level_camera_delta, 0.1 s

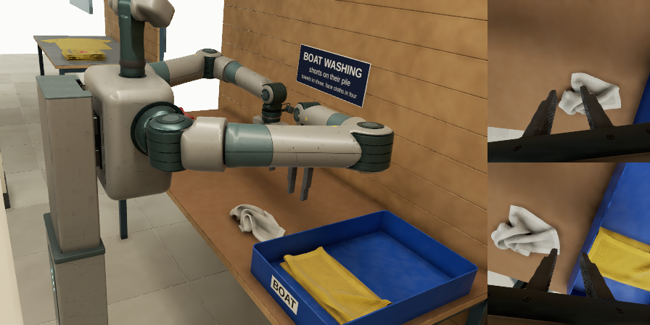R 218 617 1215, 0 100 0, 66 0 -75, 44. L 130 618 1425, 0 100 0, 72 0 -69, 46. Base. Camera 1611, 3 40 92, 100 -8 0

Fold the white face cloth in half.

R488517499500483500500 L501517497500488500500 B500500500
